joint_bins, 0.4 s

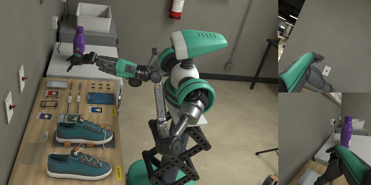R joints 45 20 -5 81 -22 -75 93, 690 -432 155, 68 -6 -73, 7 -99 15, 72, tips 15 -12 123, 15 106 124, 6 44 74, -10 40 66, -21 39 60. L joints 55 43 2 127 55 -70 79, 496 192 510, 54 -80 -28, -82 -42 -39, 96, tips 15 12 123, 21 -106 124, 4 -106 125, -13 -107 122, -28 -104 102. Torso joints 254. Base. Camera 651 1304 1062, -23 -82 -53, -97 18 15

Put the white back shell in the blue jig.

125 115 140 124 130 111 146 190 128 128 128 128 128 128 128 128 128 128 128 128 128 128 128 128 128 128 128 128 128 128 255 128 128 128 128 128 128 128 128 128 128 128 128 128 128 128 128 128 128 128
